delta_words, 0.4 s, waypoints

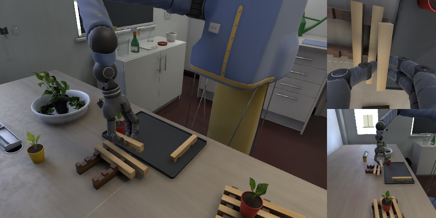R -119 520 652, 23 97 -10, 55 -4 84, 15, tips 0 -18 176, 15 20 178, -15 21 177. Camera 626, 2 51 86, 100 -4 0

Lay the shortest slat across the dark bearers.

R left 83 down 3 near 73 cw 5 tipleft 1 close 15t500530484i500476489m500477490
